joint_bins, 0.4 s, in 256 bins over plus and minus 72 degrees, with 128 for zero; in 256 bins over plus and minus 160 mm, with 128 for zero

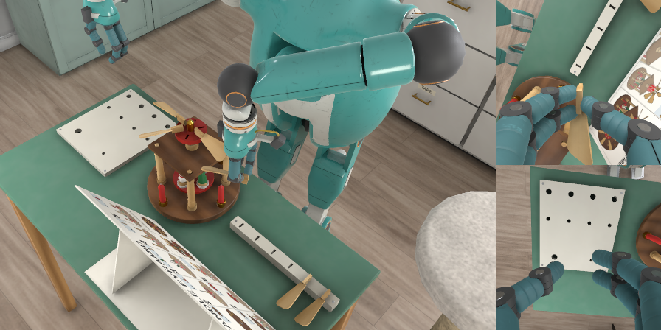R joints 66 116 -46 122 113 -86 -58, 321 -414 243, 0 0 -100, 4 100 0, 28, tips 0 -23 145, 12 22 146, -12 22 146. L joints 129 43 -106 95 -55 72 80, 439 41 214, -7 1 -100, 96 26 -7, 1, tips 0 10 145, 12 -9 147, -12 -8 147. Torso joints 470. Base. Camera 1000 376 976, -58 -33 -75, -54 84 4

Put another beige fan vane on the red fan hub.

128 128 128 128 128 128 128 57 128 128 128 128 128 128 128 128 128 129 110 147 116 128 144 79 0 128 128 128 128 128 128 128 128 128 128 128 128 128
